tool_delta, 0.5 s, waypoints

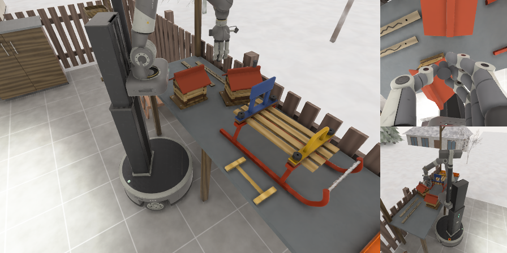R 161 547 1172, 1 100 1, 14 0 -99, 18, tips 0 -22 176, 30 12 177, 0 20 179, -30 14 177. Base. Camera 867, -1 69 72, 100 2 0

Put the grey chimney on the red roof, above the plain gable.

R410448512500499486485t500504498i500501500m500492497r500501500 B500500500
